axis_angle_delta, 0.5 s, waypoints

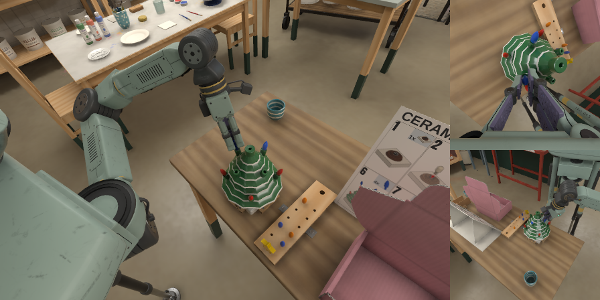R 550 -85 179, -12 -32 -94, -73 -62 30, 11. Base. Camera 217 -320 650, 49 40 -78, 51 -85 -11

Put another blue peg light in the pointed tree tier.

position: 0.0 -0.2 -0.8; gripper: 0.8
base: 0.0 0.0 0.0
